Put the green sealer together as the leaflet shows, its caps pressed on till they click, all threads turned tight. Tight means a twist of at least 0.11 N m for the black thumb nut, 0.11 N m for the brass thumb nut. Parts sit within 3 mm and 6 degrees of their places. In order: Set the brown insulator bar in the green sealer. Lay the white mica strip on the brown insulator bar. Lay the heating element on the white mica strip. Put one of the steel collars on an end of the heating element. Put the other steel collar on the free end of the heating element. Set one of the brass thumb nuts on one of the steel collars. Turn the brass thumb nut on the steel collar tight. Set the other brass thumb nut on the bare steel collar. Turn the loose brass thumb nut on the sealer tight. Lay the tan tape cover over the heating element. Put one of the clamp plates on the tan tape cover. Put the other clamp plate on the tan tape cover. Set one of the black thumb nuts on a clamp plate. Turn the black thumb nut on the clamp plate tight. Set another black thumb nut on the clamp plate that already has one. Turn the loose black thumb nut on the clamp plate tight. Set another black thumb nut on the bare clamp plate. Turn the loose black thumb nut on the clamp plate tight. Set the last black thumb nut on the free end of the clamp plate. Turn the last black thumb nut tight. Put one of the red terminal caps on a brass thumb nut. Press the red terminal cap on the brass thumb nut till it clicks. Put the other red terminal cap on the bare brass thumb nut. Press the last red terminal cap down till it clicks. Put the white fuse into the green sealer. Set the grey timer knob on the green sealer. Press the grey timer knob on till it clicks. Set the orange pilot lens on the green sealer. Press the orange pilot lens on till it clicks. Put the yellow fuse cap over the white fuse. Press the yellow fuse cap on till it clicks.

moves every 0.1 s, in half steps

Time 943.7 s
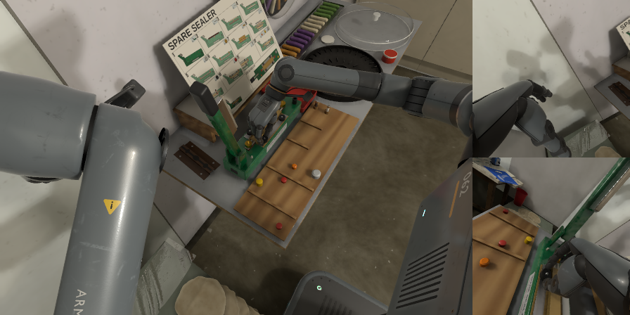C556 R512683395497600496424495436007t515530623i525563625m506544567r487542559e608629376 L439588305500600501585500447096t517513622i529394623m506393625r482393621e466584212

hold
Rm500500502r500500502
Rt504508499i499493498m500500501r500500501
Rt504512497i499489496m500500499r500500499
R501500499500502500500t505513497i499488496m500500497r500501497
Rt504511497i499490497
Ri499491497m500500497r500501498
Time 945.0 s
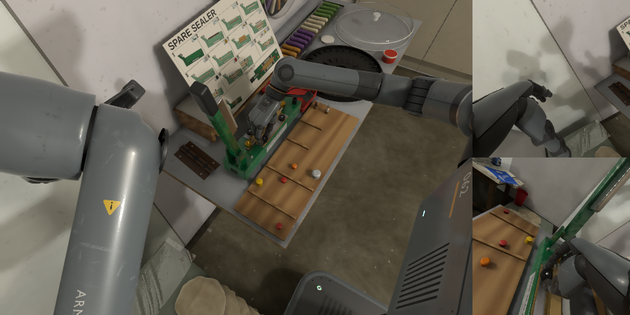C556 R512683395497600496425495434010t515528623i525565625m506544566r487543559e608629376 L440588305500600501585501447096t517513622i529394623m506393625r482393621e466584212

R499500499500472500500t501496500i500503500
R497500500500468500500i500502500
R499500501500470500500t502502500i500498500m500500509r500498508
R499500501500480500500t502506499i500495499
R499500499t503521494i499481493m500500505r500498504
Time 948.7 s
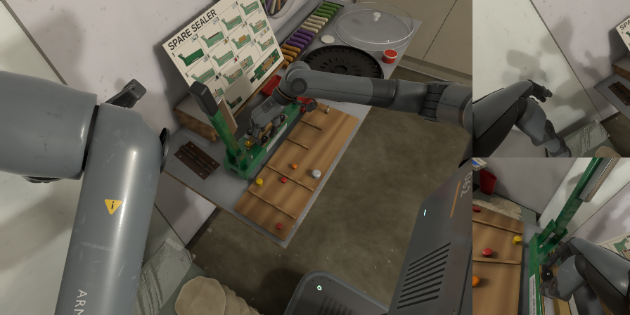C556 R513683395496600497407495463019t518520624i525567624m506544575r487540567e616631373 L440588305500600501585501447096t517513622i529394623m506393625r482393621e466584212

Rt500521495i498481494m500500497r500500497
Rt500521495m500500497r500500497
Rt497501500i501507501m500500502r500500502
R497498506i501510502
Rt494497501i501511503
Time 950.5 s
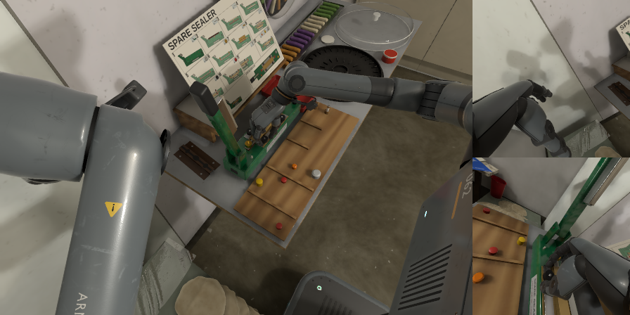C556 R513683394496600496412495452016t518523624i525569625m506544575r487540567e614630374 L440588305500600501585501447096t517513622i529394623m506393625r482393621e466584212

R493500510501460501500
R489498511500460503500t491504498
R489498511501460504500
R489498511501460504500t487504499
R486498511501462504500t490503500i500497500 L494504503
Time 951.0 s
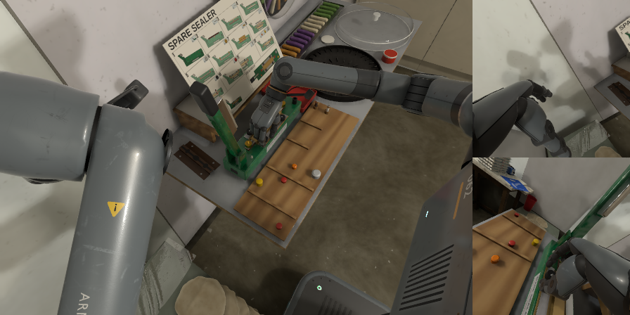C556 R514683394498600494434494425014t523526623i525569625m506544575r487540567e605628377 L440587305500600501584501447096t517513622i529394623m506393625r482393621e466584212

R483498511503474503500t493503500i500494500
Rt493503500
Rt492499500i500499500
Rt491509498i499491497m500500499r500500498
Rt492520494i499481493m500500497r500500497 L494502503
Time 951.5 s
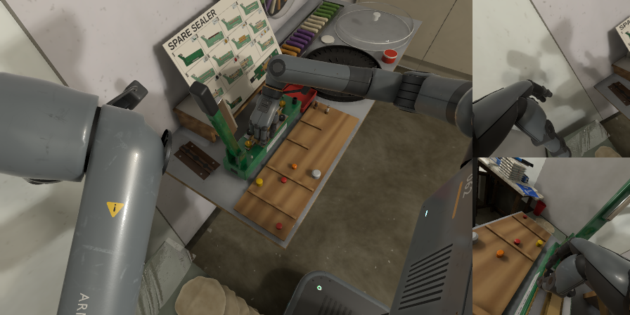C556 R514683394499600495442495419010t528527624i525563625m506544575r487540567e602627378 L440588305500600501585501447096t517513622i529394623m506393625r482393621e466584212

R487500507501500504500t493528490i498474488r500500497
R489500509501514504500i498477489m500500497r500500497
R489498509501530504500t493495502i501504502m500500502r500500502
R489498509501538501500t492493502i501507502m500500503 L497502506
R490498510501538501500t492493502i501507502
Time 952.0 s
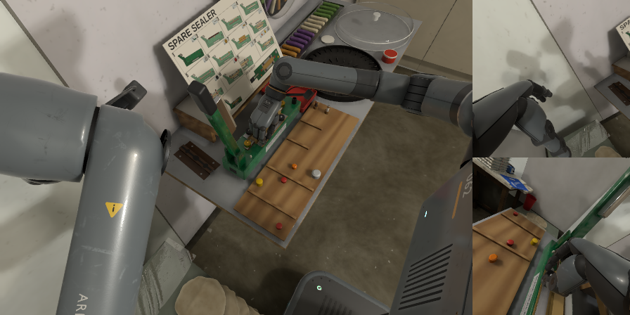C556 R513683394497600496429495430004t520532623i525561625m506544574r487540566e607628377 L440588305500600501585501447096t517513622i529394623m506393625r482393621e466584212

R494502508501538501500t492495501i500504501
R499502501500538500500
R503504500499538501500t496499500i500499500
R503504500499536501500t499500500i500498499 L501500501
R503504500500522500500t501500500i500498499
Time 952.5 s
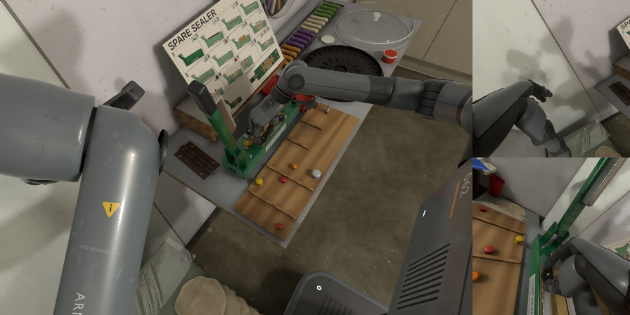C556 R512683396495600497409494459009t512528624i525565626m506544575r487540566e616630373 L440588305500600501585501447096t517513622i529394623m506393625r482393621e466584211

R503504500500508500500t502501500i500498499 L500500503
R500504500t503501500 L499500501
Rt504501500i500497500
hold
Rt504501500
Rt503502500i500497499
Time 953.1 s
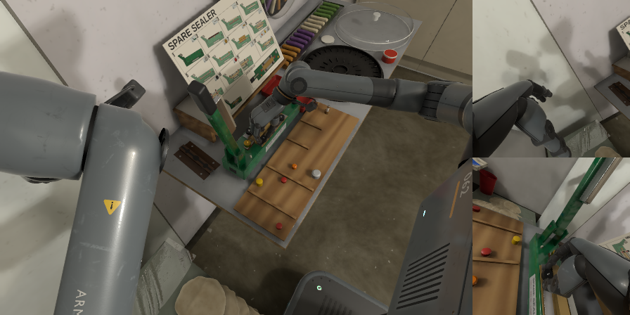C556 R512683396495600498408494462009t516529624i525564626m506544575r487540566e617630373 L440588305500600501585501447096t517513622i529394623m506393625r482393621e466584212

hold
Rt501500500i500499499 L500500500
Rt501495499i500503499
Rt501494499i500504499
Rt501494499
R500502500500498500500t500495500i500503500
R500500500500484500500t500496500 L501500499
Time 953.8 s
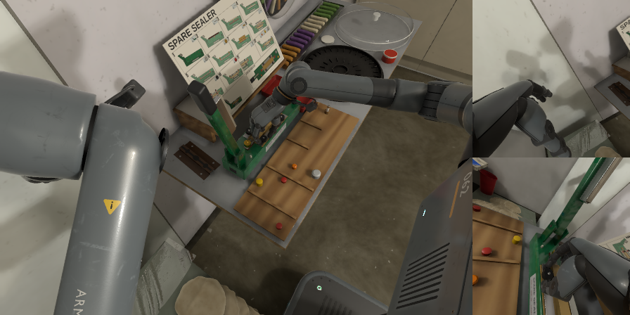C556 R513683396495600497408494462015t518524623i525568624m506544575r487540566e617630373 L440588305500600501585501447096t517513622i529394623m506393625r482393621e466584212

R499500501500470500500
R496500501500464500500t499497501i500500501
R496500501500462500500t499500501
R496500501500462500500t498501501
R496502501499462499500
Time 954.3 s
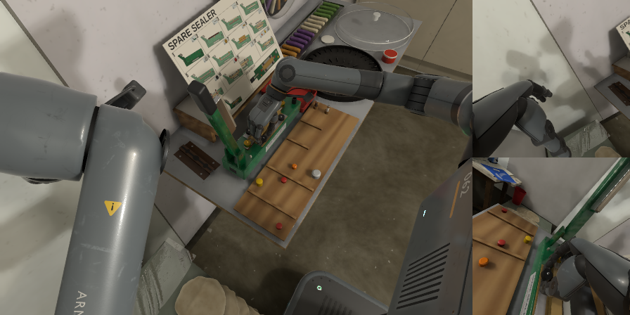C556 R512683396496600496425495434017t518522624i525569625m506544575r487540566e608628377 L440588305500600501585501447096t517513622i529394623m506393625r482393621e466584212

R496502501499462499500t498501500
R497502503500464500500t499502500i500496500 L499500501
R499502501500478500500t499505500i499494500
Rt500505500
Rt500505500
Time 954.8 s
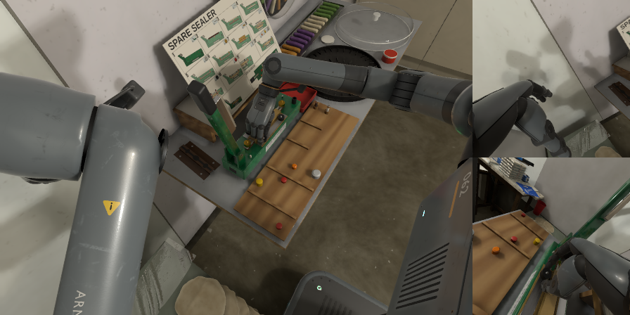C556 R511683396498600495443495418011t517527624i525565626m506544575r487540566e600626379 L439588305500600501585500447096t517513622i529394623m506393625r482393621e466584212

Rt500502499i499495498
Rt500502500i500498499
Rt500502500
Rt500501500i500497499
Rt500507498i499491497m500500498r500500499
Rt501513496i499485495m500500497r500500497
hold
Rt502512496i499485495m500500497r500500497
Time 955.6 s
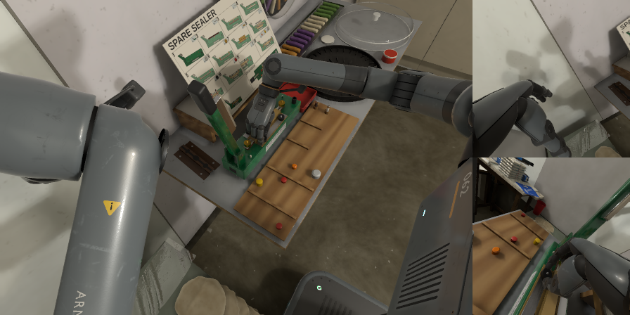C556 R511683396498600495443495418006t516531623i525562625m506544572r487540564e600626379 L440588305500600501585500447096t517513622i529394623m506393625r482393621e466584212

Rt502512497m500500497r500500497
R501500501500502500500t502511497i499486495m500500497r500500497
R501500501500514500500m500500497r500500497
R501500501500528500500t502510497i499487496m500500497r500500497
R501500501500534500500i499488496m500500497
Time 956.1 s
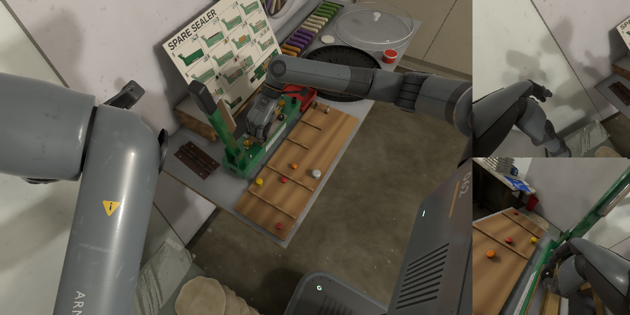C556 R511683396497600495432495427005t515531623i525562625m506544567r487540559e603627378 L439588305500600501585500447096t517513622i529394623m506393625r482393621e466584212

R501500501500532500500t503509498i499489497m500500497r500501498
R501500501500518500500t504508498i499490497m500500497r500501498
R500500500500506500500t505507499i499491497m500501498
Rt505505499i499492497m500501498r500501499
Rt505504499i500494498m500501499r500502499
R501500501t505504500i500495499m500500501r500501500
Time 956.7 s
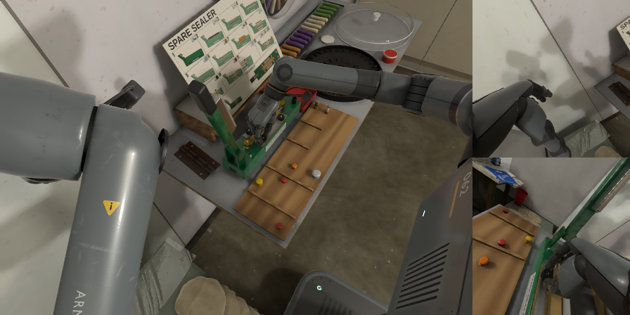C556 R512683396497600496424495435007t515530623i525562625m506545564r486543557e607628377 L440588305500600501585500447096t517513622i529394623m506393625r482393621e466584212

Rt505505499r500500501
Rt504507498i499491497m500500501r500500501
Rt504505499i499492498
Rt503503499i499494498
R500500500500504500500m500500501r500500501
R501500501499516501500
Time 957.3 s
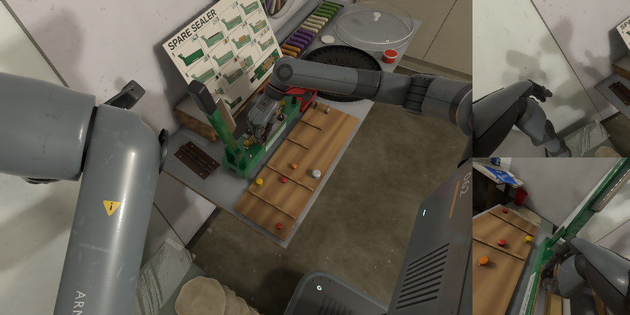C556 R512683396497600496423495436007t516529623i525562625m506545565r486543558e608628377 L439588305500600501585500447096t517513622i529394623m506393625r482393621e466584212

R501500501499528501500t504505499
R501500501500530500500t504508498i499492497
R501500501501528501500t504511498i499489497m500500499r500500499
R500502500501526501500i499488496
R500500500500522500500t505513497i499487495m500500498
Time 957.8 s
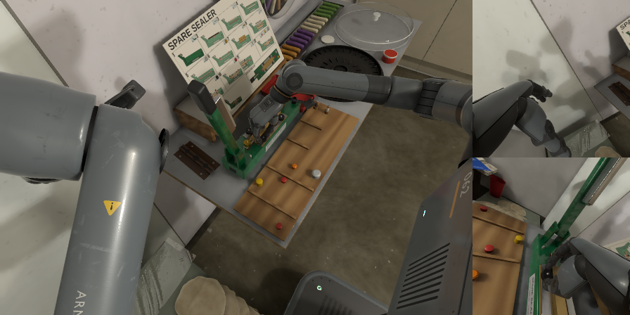C556 R512683396495600497410494457007t515530623i525562625m506545565r487542558e615630374 L440588305500600501585500447096t517513622i529394623m506393625r482393621e466584212

Rt506511498i499488496r500500499
R501502501500504500500t506508498i499491497
R499502501t506507499i499493498
Rt506505499i499494498
Rt505504499i499495498m500500501r500500501
R500502500t504503500i499496499m500500502r500500502
Rm500499503r500499502
Rt505508499i499492498
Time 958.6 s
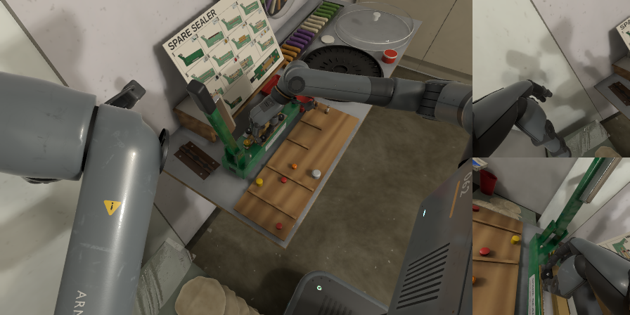C556 R512683396495600497408495462008t515529624i525562625m506544566r487542559e616630373 L440588305500600501585501447096t517513622i529394623m506393625r482393621e466584212

Rt503507498i499493498m500500501
Rt501502499i500498499m500501499r500501499
Rt500499500i500501500
Rt500498500i500502500
R500502500500498500500t500497500i500502500
R500502500500484500500t500497500i500503500
R500502500500470500500t500495500i500503500
R500502503500464500500
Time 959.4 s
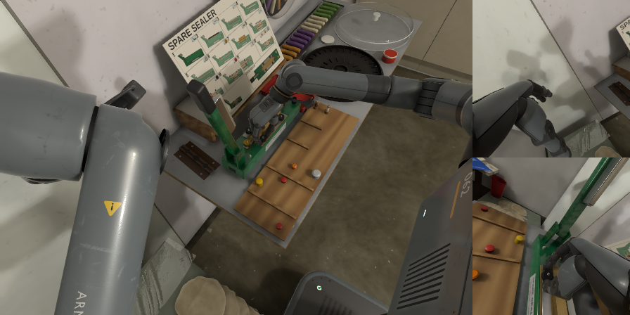C556 R512683396496600497413495451012t515527623i525566625m506545565r486543558e613629375 L440588305500600501585501447096t517513622i529394623m506393625r482393621e466584212

R500502503500462500500t500495501
R499502501500462500500
R499502501500462500500t500496501
R497502503500462500500
R497504503500466500500t501503500i500497500m500499510r500498509
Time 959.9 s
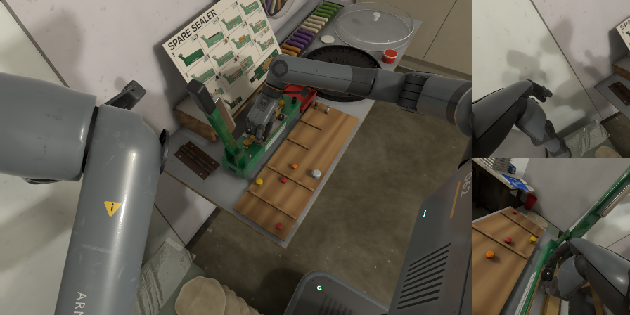C556 R512683396497600496435495424016t516523624i525567625m506545565r486543558e603627378 L440588305500600501585501447096t517513622i529394623m506393625r482393621e466584212

R499504501499480499500t500505500i499495500
Rt500506500
Rt500505500i500499500
R500504500499500501500t500504499i499495498m500500499
Rt501511497i499487496m500500497r500500497
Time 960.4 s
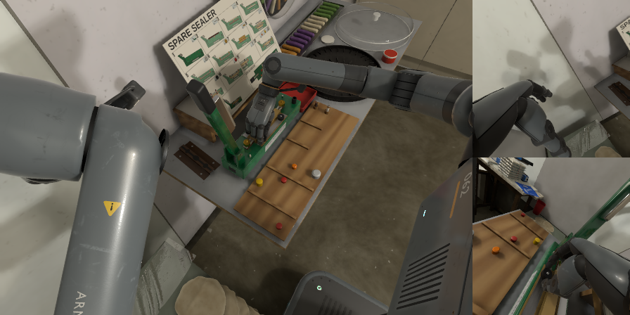C556 R511683396498600495443495418010t517528624i525565625m506544575r487541567e599626379 L440588305500600501585501447096t517513622i529394623m506393625r482393621e466584212

R500504500500504500500t501517495i498481493
R501502501500518500500t502520493i498477491m500500497
R501502501500532500500m500500497r500500497
R501502501500538500500m500500497
R501502501500540500500t504517494i498481492m500500497r500500497
